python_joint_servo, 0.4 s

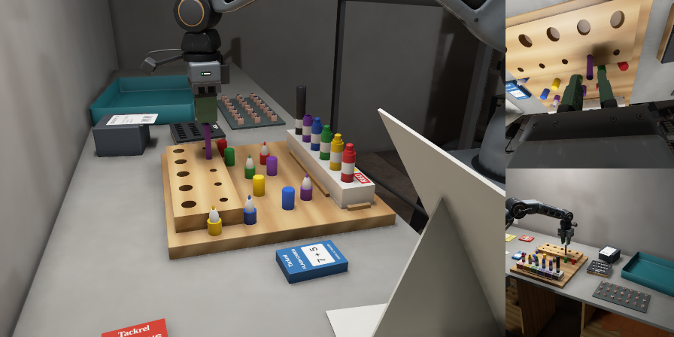R joints 24 45 69 0 66 -28, 580 -230 151, 0 0 -100, 7 -100 0, 27. Torso joints 464. Base. Camera 610 550 386, -14 -90 -42, -99 16 -2
arm.servo_j([0.416, 0.784, 1.211, -0.002, 1.145, -0.480])
arm.gripper.move(0.027)
torso.move(0.464)
base.move(0.000, 0.000, 0.000)

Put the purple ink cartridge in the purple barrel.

arm.servo_j([0.416, 0.800, 1.222, -0.002, 1.117, -0.480])
